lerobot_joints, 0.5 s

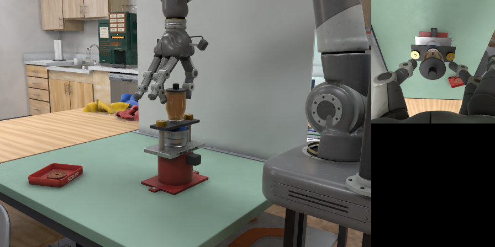R joints 8 4 16 109 -24 80 -107, 502 50 264, 0 -1 -100, -4 100 0, 79, tips 0 -52 176, 30 124 157, 0 50 178, -30 118 163. Torso joints 688. Camera -218 831 415, 64 -74 -22, -75 -66 1
{"j1.pos": 8.4, "j2.pos": 4.4, "j3.pos": 15.8, "j4.pos": 108.5, "j5.pos": -24.2, "j6.pos": 79.7, "j7.pos": -106.7, "grip.pos": 52, "thumb_x.pos": 0.0, "thumb_y.pos": -52.0, "thumb_z.pos": 175.6, "index_x.pos": 30.3, "index_y.pos": 124.1, "index_z.pos": 156.9, "middle_x.pos": 0.0, "middle_y.pos": 49.9, "middle_z.pos": 177.9, "ring_x.pos": -30.3, "ring_y.pos": 117.7, "ring_z.pos": 163.0, "t1.pos": 688.0}

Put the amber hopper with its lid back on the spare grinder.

{"j1.pos": 8.5, "j2.pos": 1.8, "j3.pos": 15.4, "j4.pos": 99.7, "j5.pos": -28.7, "j6.pos": 93.9, "j7.pos": -113.2, "grip.pos": 66, "thumb_x.pos": 0.0, "thumb_y.pos": -62.5, "thumb_z.pos": 175.5, "index_x.pos": 30.3, "index_y.pos": 124.8, "index_z.pos": 157.1, "middle_x.pos": 0.0, "middle_y.pos": 60.4, "middle_z.pos": 177.9, "ring_x.pos": -30.3, "ring_y.pos": 121.3, "ring_z.pos": 159.6, "t1.pos": 688.0}
